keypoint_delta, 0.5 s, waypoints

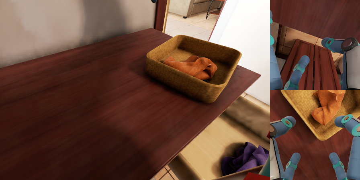R 93 46 388, 15 97 -21, -50 -11 -86, 81, tips 0 -47 123, 47 0 123, 0 47 123, -47 0 123. L -424 81 -28, 0 100 1, 98 0 20, 32, tips 0 23 123, 81 0 119, 0 -23 123, -81 0 119. Base. Head -35 45. Camera 994, 0 71 71, 100 0 0

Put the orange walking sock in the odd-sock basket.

done
